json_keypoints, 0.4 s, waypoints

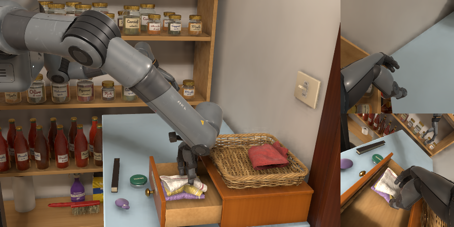R 562 -255 90, 1 -12 -99, -7 99 -12, 46, tips 16 16 124, 26 78 125, 6 78 125, -15 78 121. L 586 344 126, 0 -1 -100, -99 -12 1, 62, tips 17 -7 123, 27 -86 124, 6 -86 125, -16 -86 121. Base. Camera 342 -1144 630, 17 92 -36, 99 -16 4
{"right": {"points": [559.9, -241.5, 209.5, 563.7, -288.0, 94.2, 559.4, -222.7, 86.5], "thumb": [16.4, 15.5, 123.7], "index": [26.4, 77.8, 124.9], "middle": [5.6, 78.0, 124.9], "ring": [-15.4, 78.0, 121.3]}, "left": {"points": [586.9, 344.8, 245.9, 545.5, 338.7, 126.2, 627.3, 348.5, 125.7], "thumb": [17.1, -7.3, 123.5], "index": [27.2, -86.1, 124.4], "middle": [5.6, -86.3, 124.6], "ring": [-16.1, -86.3, 121.0]}, "base": [0.0, 0.0, 0.000]}

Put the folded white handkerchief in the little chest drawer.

{"right": {"points": [557.7, -246.8, 235.9, 561.1, -290.1, 117.9, 556.0, -215.3, 114.2], "thumb": [16.3, 10.8, 123.7], "index": [26.5, 82.5, 124.9], "middle": [5.6, 82.7, 124.9], "ring": [-15.5, 82.7, 121.3]}, "left": {"points": [586.8, 344.7, 246.3, 545.5, 338.6, 126.5, 627.2, 348.4, 126.1], "thumb": [17.3, -7.3, 123.4], "index": [26.8, -86.4, 124.4], "middle": [5.6, -86.7, 124.6], "ring": [-15.8, -86.7, 121.0]}}
